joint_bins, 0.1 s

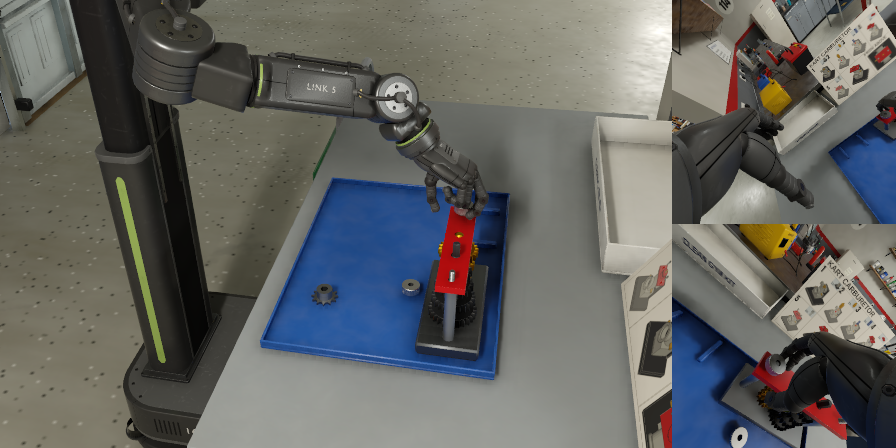R joints 60 61 -80 88 49 -43 46, 583 -350 152, 0 0 -100, 100 -4 0, 42, tips 13 14 104, 21 72 105, 5 65 105, -8 34 56, -18 33 51. L joints 135 -1 -112 88 -80 68 -95, 502 -101 485, 0 0 -100, -100 0 0, 81, tips 13 10 103, 18 -89 104, 3 -90 105, -11 -90 102, -24 -88 86. Torso joints 886. Base. Camera 643 -1302 797, -20 79 -58, 98 22 -4

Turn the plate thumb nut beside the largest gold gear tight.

130 121 128 117 133 128 121 114 128 128 128 128 127 128 128 128 128 128 128 128 128 128 128 127 129 128 128 128 128 127 255 128 128 128 128 128 128 128 128 128 128 128 128 128 128 128 128 128 128 128
